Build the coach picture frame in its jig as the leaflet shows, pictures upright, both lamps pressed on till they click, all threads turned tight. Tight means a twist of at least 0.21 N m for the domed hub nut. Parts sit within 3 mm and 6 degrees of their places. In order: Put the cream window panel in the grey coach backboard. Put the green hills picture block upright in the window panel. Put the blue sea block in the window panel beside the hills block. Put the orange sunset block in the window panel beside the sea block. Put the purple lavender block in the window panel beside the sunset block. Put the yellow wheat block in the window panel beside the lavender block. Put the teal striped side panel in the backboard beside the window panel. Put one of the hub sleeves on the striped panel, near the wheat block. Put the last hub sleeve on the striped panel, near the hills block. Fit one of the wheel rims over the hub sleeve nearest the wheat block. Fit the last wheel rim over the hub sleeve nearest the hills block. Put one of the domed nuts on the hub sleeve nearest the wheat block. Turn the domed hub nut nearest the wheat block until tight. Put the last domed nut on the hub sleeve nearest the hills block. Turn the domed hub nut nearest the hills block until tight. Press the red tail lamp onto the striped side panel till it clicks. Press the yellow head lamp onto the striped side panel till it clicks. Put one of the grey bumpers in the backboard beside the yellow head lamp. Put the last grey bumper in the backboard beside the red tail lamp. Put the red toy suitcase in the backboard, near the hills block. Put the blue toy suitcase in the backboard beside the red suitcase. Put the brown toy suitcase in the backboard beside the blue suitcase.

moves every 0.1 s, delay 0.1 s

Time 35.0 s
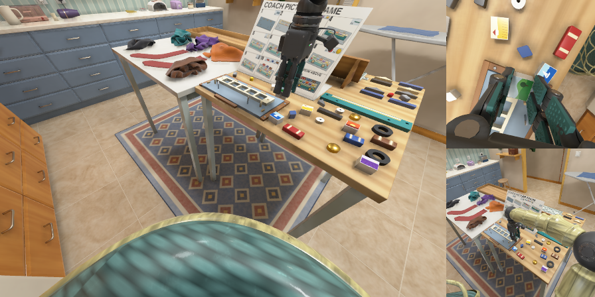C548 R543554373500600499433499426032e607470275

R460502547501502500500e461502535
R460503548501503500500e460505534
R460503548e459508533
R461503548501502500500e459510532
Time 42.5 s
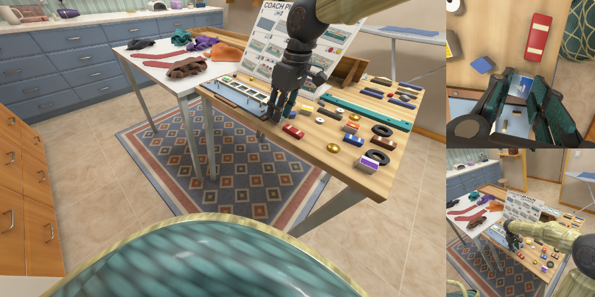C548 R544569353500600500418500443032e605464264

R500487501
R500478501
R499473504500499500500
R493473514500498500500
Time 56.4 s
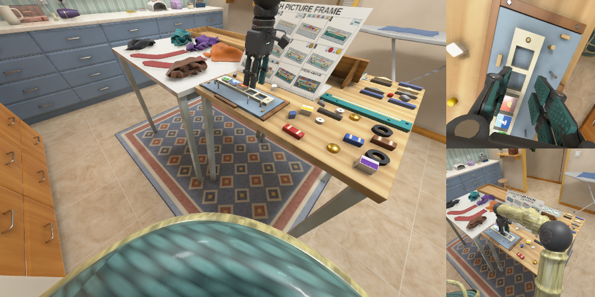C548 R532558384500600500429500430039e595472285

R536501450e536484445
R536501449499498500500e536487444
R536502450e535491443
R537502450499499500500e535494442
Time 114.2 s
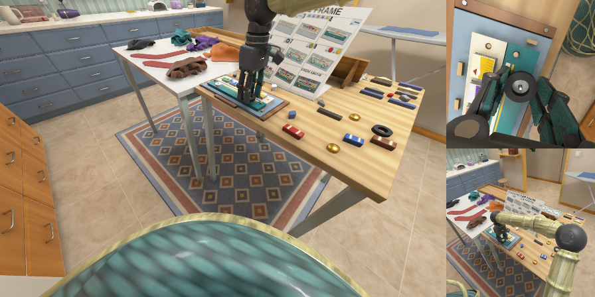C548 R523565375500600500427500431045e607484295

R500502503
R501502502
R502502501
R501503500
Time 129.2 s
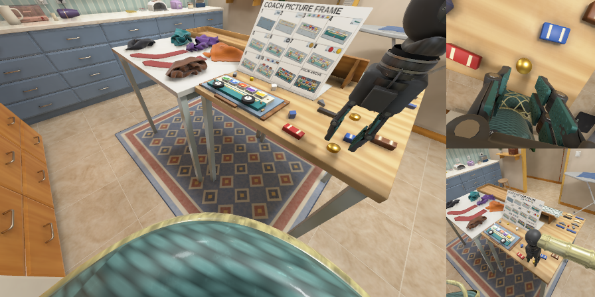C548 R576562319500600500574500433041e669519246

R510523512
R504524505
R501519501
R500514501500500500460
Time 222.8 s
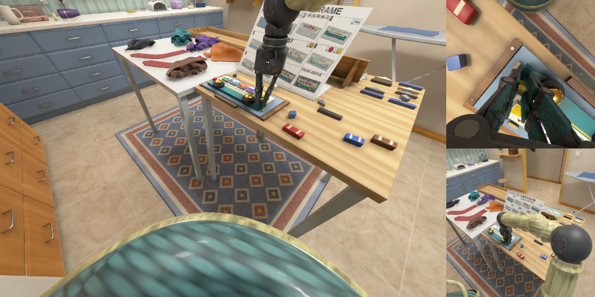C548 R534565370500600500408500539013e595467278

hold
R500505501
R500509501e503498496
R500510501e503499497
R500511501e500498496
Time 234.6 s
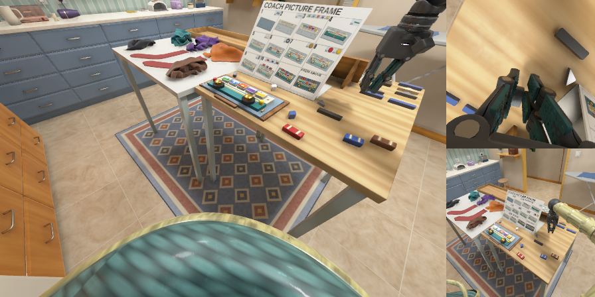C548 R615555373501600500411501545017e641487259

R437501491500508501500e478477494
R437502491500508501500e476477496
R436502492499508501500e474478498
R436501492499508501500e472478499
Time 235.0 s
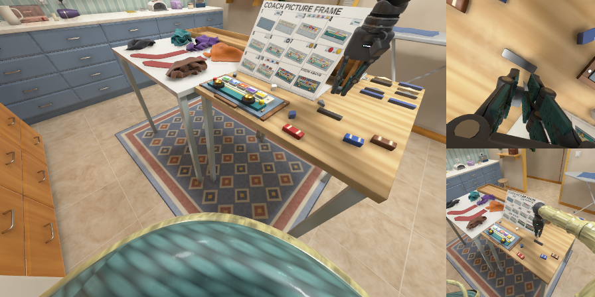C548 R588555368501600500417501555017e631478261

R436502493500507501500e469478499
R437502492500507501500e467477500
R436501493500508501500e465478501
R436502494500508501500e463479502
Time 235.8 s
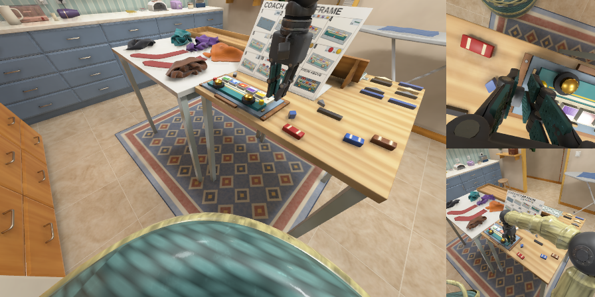C548 R535557360501600500431500572017e601464268

R479520499500501501500e486496502
R493521501
R500516502
R501510501
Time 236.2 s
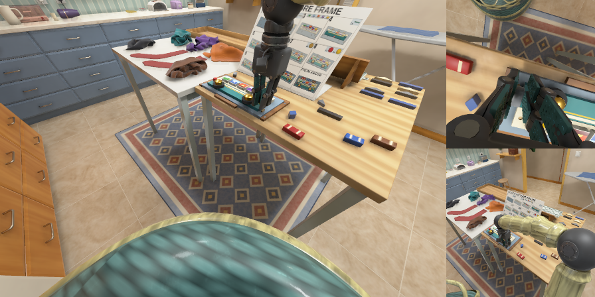C548 R531563360500600500431500573017e597464271

hold
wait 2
R499503501
R499504501
R499504501
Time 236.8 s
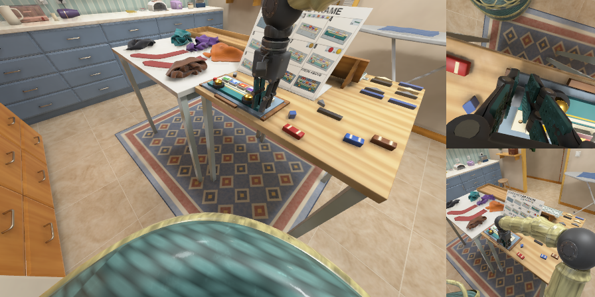C548 R531565359500600500431500572017e597464272

R500504501
R500504500
R500504500
R500503501
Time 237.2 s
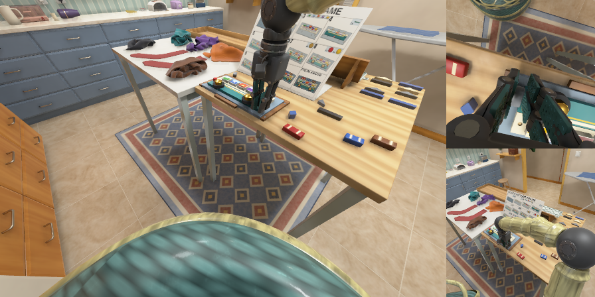C548 R531566359500600500431500572017e597464272

R500502503
R501502503
hold
R501502500
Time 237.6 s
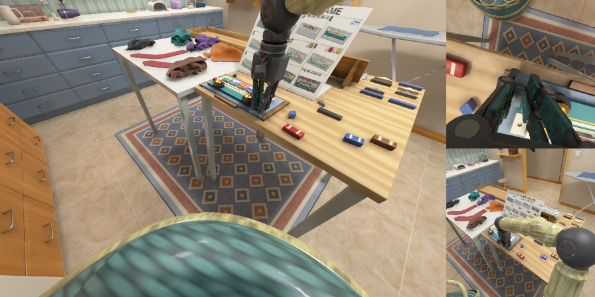C548 R531566360500600500431500572017e597465272

R501502499
R500502500
hold
R499503502
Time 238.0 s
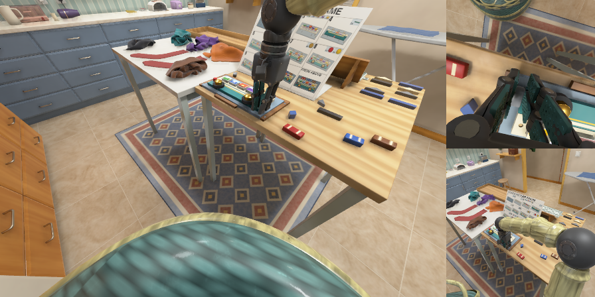C548 R531566359500600500431500572017e597464272

hold
R500503501
hold
hold
R500503501499501500510
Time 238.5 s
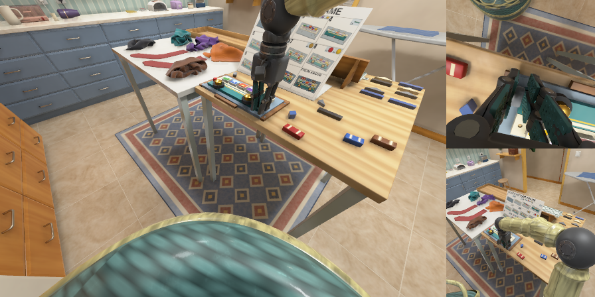C548 R531566359500600501431500572017e596464272

R500503501499501500507
hold
hold
R500497501
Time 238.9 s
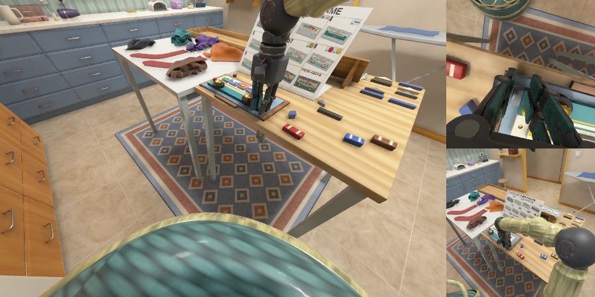C548 R531567359500600500432500573024e596464273

R500489501e503495488
R500484505500494500500
R498483512500485500500
R496487520500475500500
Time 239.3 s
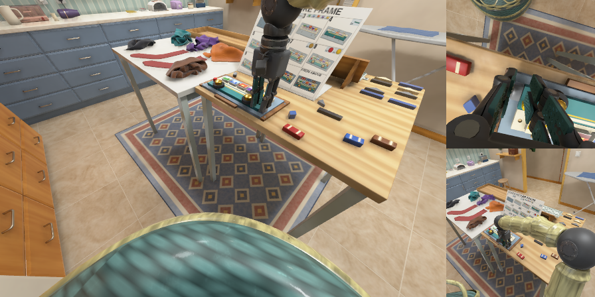C548 R531561361500600500427500568024e598466273

R495494527500466500500e513517520
R494499531500461501500e514522527
R494502532499460501500e511523529
R493502531500460500500e508522528
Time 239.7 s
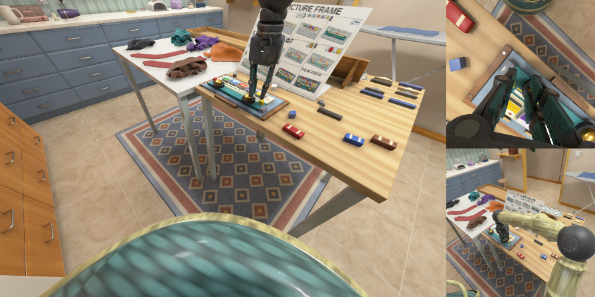C548 R528558373500600499401500517024e603476286

R493503532500459500500e506523527
R494503532500459500500e503523525
R494503532500459500500e501522524
R494502531501459500500e499521523
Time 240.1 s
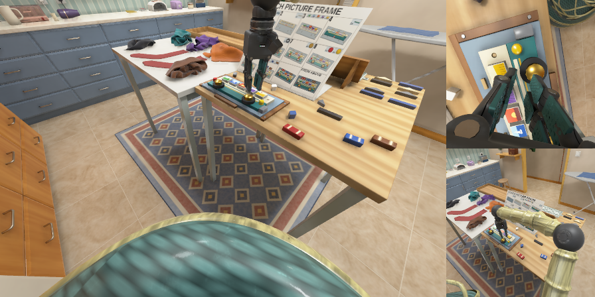C548 R525558385500600499407500464024e605488301

R494502532501460500500e497520522
R494502532500460501500e495520521
R493502532500459501500e492519521
R493503531501459500500e490518520
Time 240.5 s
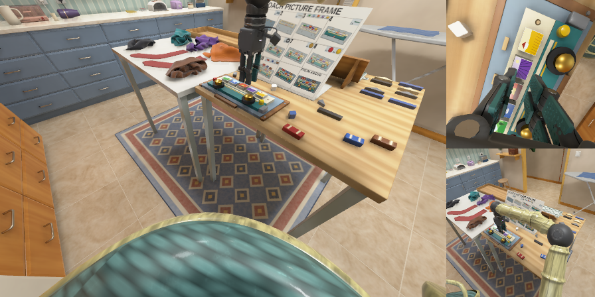C548 R522558400500600499450499413024e602500313

R493502531501459500500e489518519
R493502531500459500500e486517518
R494503532500459500500e484516517
R494503532501459500500e484516516
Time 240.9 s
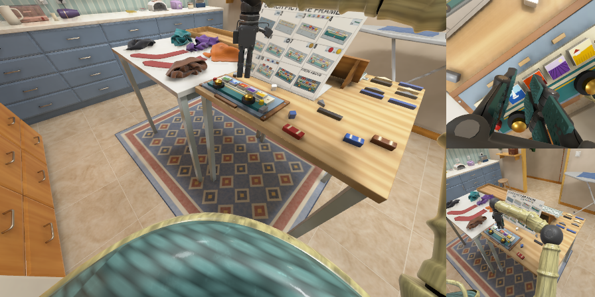C548 R519558413500600499509499400024e595510323

R494502532501459500500e481514516
R493502532501460500500e479513515
R493502532501460500500e476512514
R493502531501459500500e474511513
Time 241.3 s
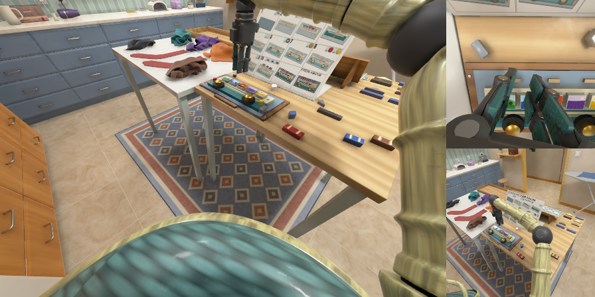C548 R516558426500600500564500423024e585520331

R493502532501459500500e471510512
R494502530500462500500e470509510
R495502527501466500500e472506508
R496503519501476500500e482502504
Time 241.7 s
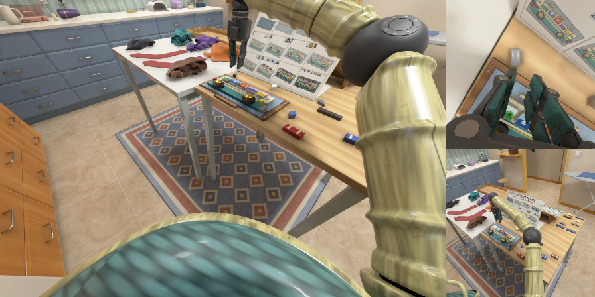C548 R514558437499600499593500464024e571527337

R498504509501489499500
R500504503
hold
hold
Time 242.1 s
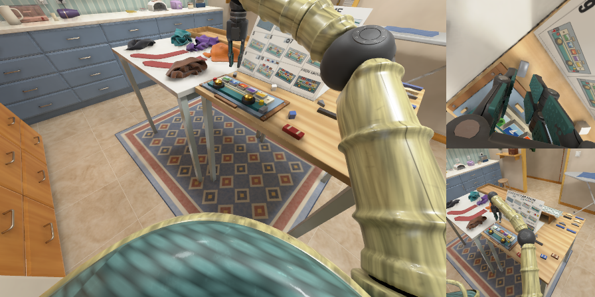C548 R513560440500600500598500479024e568528338

hold
hold
R501504508500500500504
R502508514
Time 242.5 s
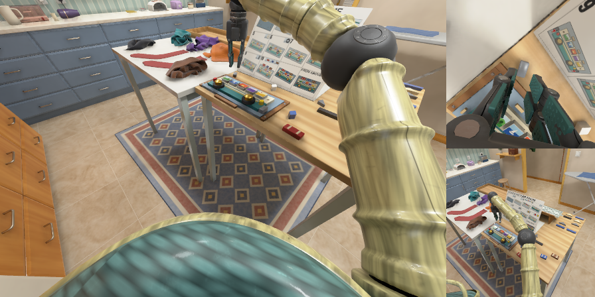C548 R513560441500600500598500479024e567529339

R503513520
R504516522500499500500
R503520517
R501522511500500500500
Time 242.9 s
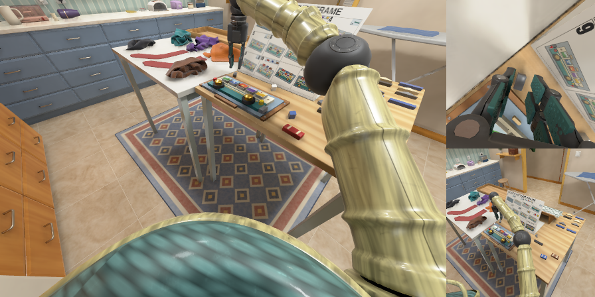C548 R515566448500600500598500480028e558534341

R502518506
R501513503500500500472
R500507502
hold
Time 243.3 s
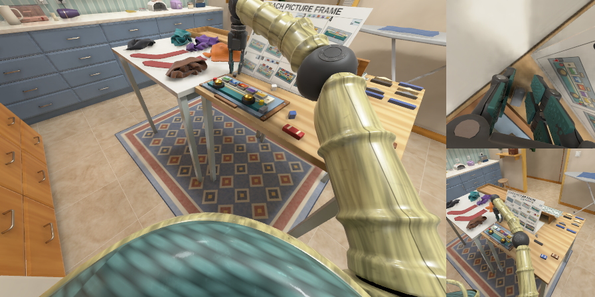C548 R515571449500600500598500480017e559537342

R500502502
hold
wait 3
R500503503
hold
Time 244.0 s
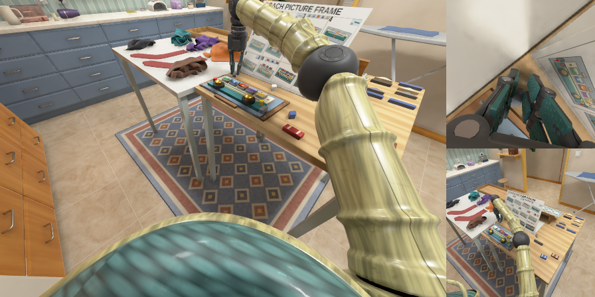C548 R515571449500600500598500480017e559537342

hold
R500495503
R501486503500502500500
R500479502500509500500e497486495
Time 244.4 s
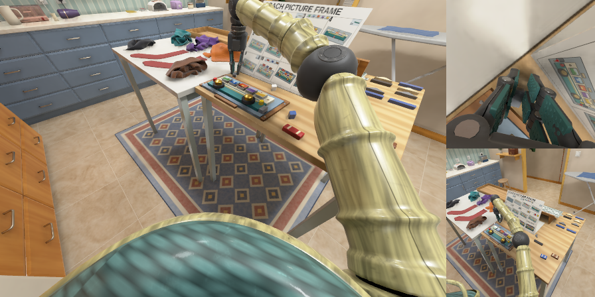C548 R515568450500600500598500479017e557536341

R499478502500519500500e494486495
R499480503500530500500e492485495
R498481502500537499500
R494486497500541499500
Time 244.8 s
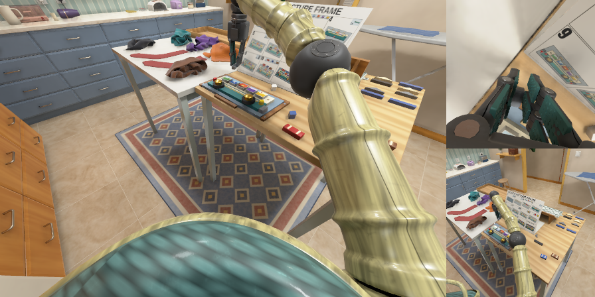C548 R515558449500600500581500442017e550533341

R489491492500542500500
R488496488500541500500
R486499487499541501500e523481492
R485501487499542501500e520483493
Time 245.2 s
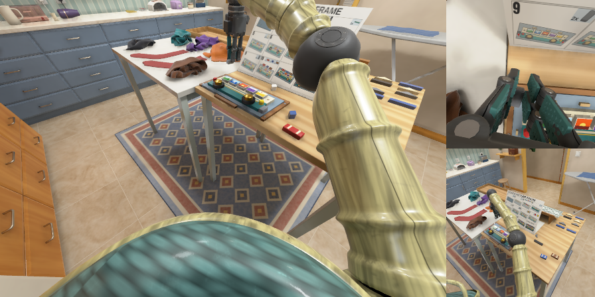C548 R509555444501600501532500405017e556527338

R485502488500542501500e517481493
R485501487500542500500e514480491
R485501487500542500500e511481491
R485502488499542500500e508481490
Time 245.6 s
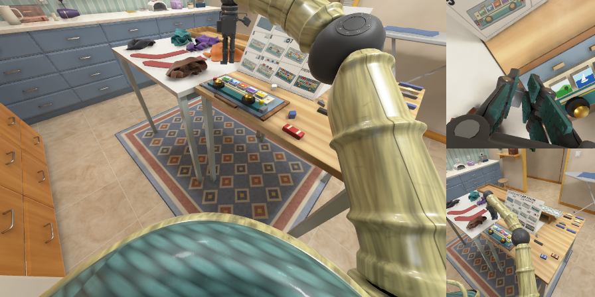C548 R503555438501600501471501404017e560522336

R486501487499542500500e507480490
R485500487500542501500e507479489
R486502487500542501500e505479490
R486502487499542500500e503479488
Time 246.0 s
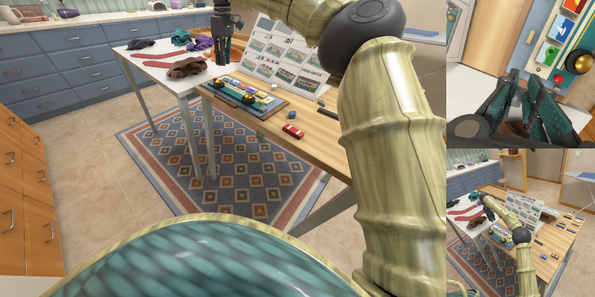C548 R496555431500600500420501440017e561516333

R485501487499542500500e501478488
R485501487500542500500e499477487
R485501487500542500500e499477486
R485502487500541500500e497477486
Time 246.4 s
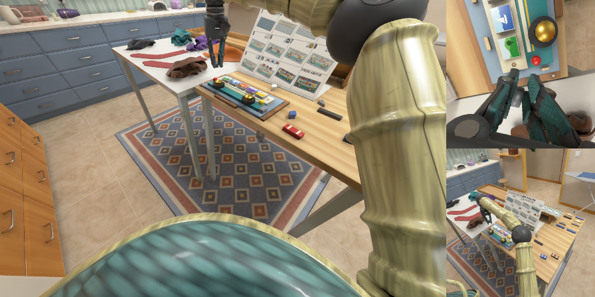C548 R491555426501600500400501490017e560510330

R485501487500541500500e496476486
R486502487500542500500
R486503487500541501500
R485508486499533501500
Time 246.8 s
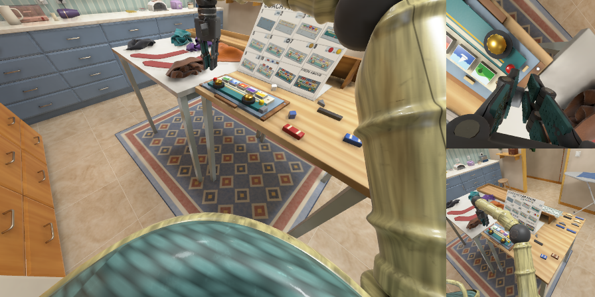C548 R484556420501600500413500550017e557503326

R485514486499523500500e496484488
R490520492500512500500e501491494
R497521498e504496497
R501516502
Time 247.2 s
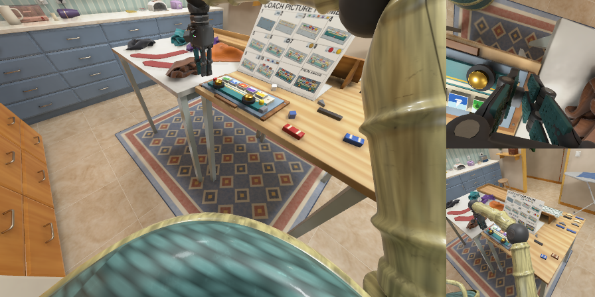C548 R479563415500600500431500573017e556501325

R501510501
hold
hold
hold
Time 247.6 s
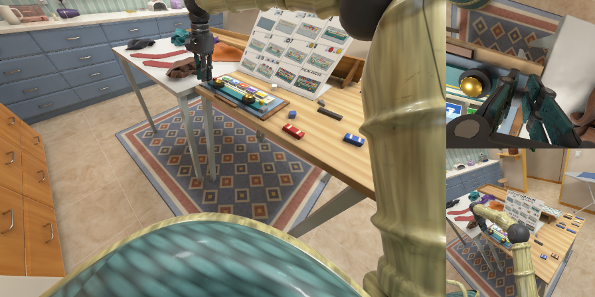C548 R479564414500600500431500572017e557502325

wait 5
R500502500500501500500
R500503500
R500504501
R500505501
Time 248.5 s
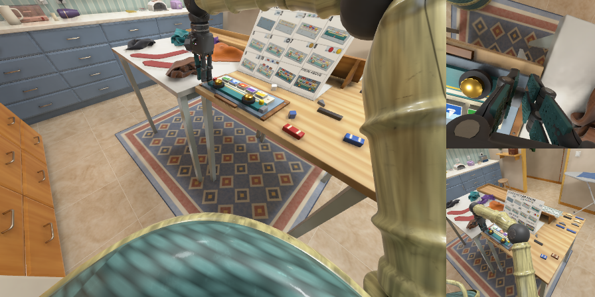C548 R479565414500600500432500573017e557502325

hold
R499503500
R499503501
R500503502
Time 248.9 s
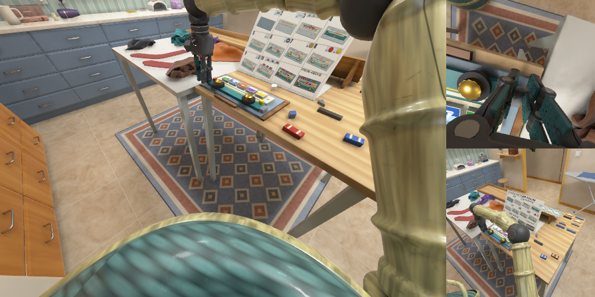C548 R479566414500600500432500573017e557502325

hold
R502502502
R502502501
R501502500
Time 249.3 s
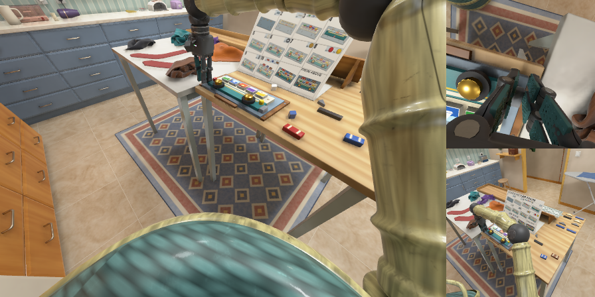C548 R479566414500600500432500573017e557502325

hold
R499501501
R499503501
R500504501
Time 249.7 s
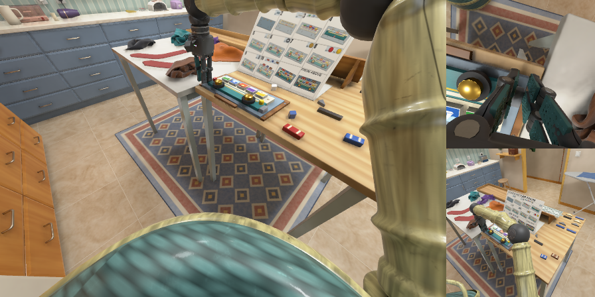C548 R479566414500600500432500573017e557502325

hold
hold
hold
hold
R500502501500500500510
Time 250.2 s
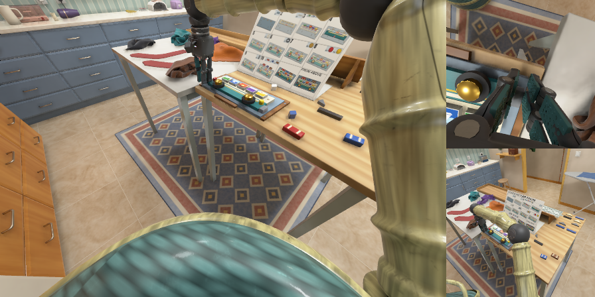C548 R479567414500600500432500573017e557502325

R500502501500500500507
hold
hold
R500497501
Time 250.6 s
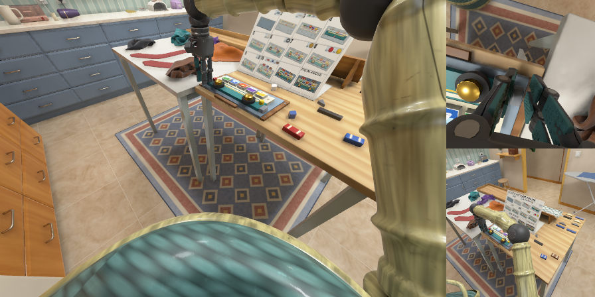C548 R479567414500600500432500573024e557502325

R500490501
R504484498
R510482494
R521485485500501500540e525478482
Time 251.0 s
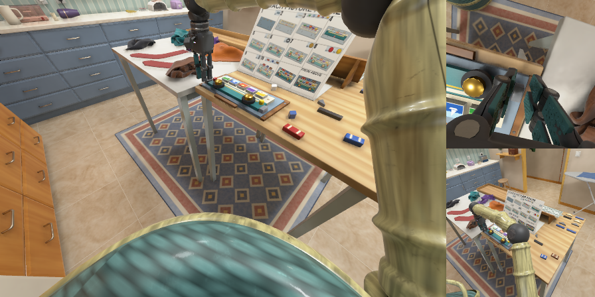C548 R480562413500600500432500573024e558498322

R533493474499501500540e541474476
R543499467499501500540e550471470
R547501463500501500523e552471465
R548502461499501500500e552474462
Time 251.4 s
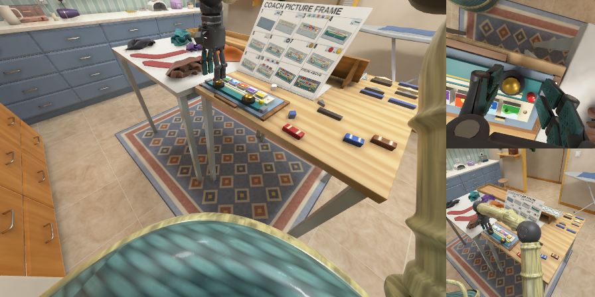C548 R497559399500600501433500574075e578490313

R549503461e550477461
R548503462499501500500e549480459
R548502461499501500500e548483457
R549502461499501500500e546485456
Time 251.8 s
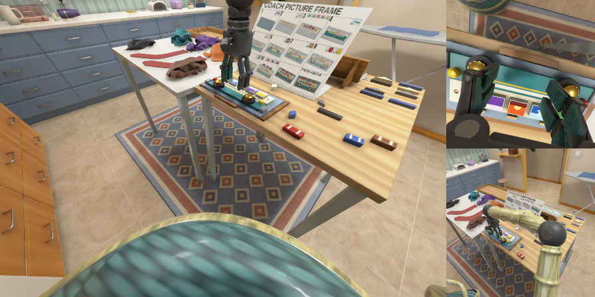C548 R515559385500600501434499575075e599483298

R549502461499501500500e545488454
R549502461499501500500e543491453
R548502461499501500500e542494452
R548502462e541496451
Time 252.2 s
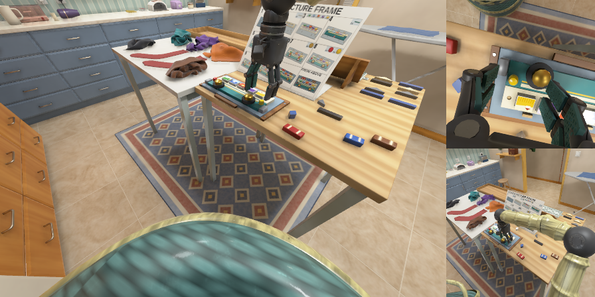C548 R536559368499600501435499576075e619481281

R547503463499501499500e539499451
R543503466e534501453
R537502471499501500500e529503458
R530502477e522502464
